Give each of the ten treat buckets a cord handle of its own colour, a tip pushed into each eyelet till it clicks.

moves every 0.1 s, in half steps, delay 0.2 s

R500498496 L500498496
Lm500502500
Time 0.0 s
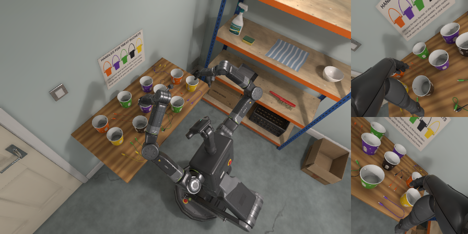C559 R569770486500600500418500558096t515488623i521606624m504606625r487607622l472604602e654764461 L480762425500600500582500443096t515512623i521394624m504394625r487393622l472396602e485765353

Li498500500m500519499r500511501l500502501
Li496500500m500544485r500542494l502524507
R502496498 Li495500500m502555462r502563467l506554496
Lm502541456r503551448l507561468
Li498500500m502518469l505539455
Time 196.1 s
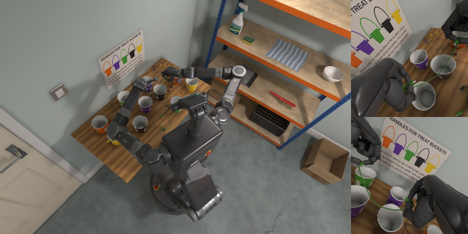C559 R502776496459591508426462556000t518536607i519555608m507545563r490542556l478542551e617732469 L468777469517598507535500406000t518465606i519446608m507455562r490457556l478458551e434769383

hold
hold
hold
hold
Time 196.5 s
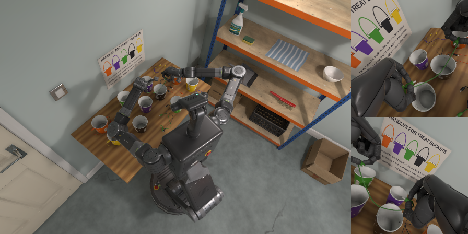C559 R502778497459591507426463556000t518536607i519555608m507545563r490542556l478542551e617732469 L468778471517598506535500406000t518465606i519446608m507455562r490457556l478458551e435769383

hold
hold
Ri503486489
hold
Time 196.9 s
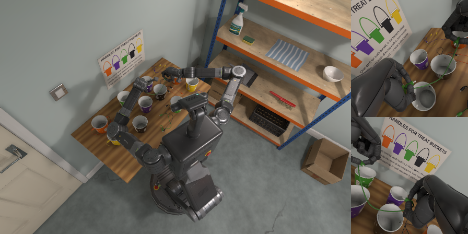C559 R502777496459591507426462556000t518536607i519555608m507545563r490542556l478542551e617732469 L468778470517598506535500406000t518465606i519446608m507455562r490457556l478458551e435769383

hold
hold
Lt500489495i504515487
hold
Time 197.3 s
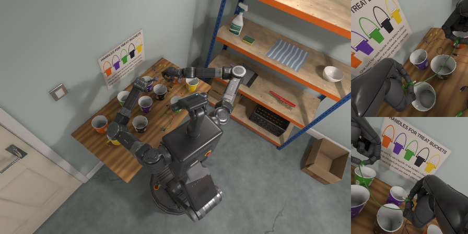C559 R502777497459591507426462556000t518536607i519554608m507545563r490542556l478542551e617732469 L468778470517598506535500406000t518465606i519446608m507455562r490457556l478458551e435769383

hold
hold
hold
hold
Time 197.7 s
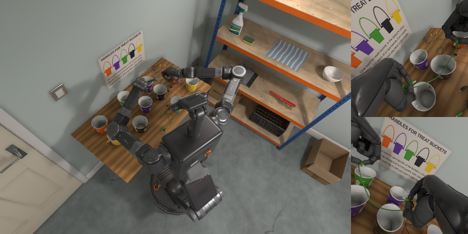C559 R502777496459591507426462556000t518536607i519554608m507545563r490542556l478542551e617732469 L468778470517598506535500406000t518465606i519446608m507455562r490457556l478458551e435769383

hold
hold
hold
hold
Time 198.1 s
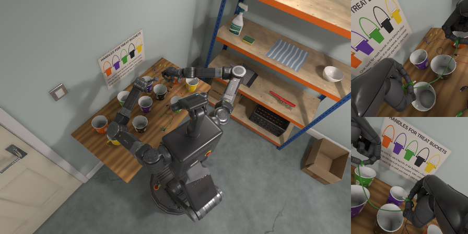C559 R502777496459591507426462556000t518536607i519554608m507545563r490542556l478542551e617732469 L468778470517598506535500406000t518465606i519446608m507455562r490457556l478458551e435769383

hold
hold
hold
hold
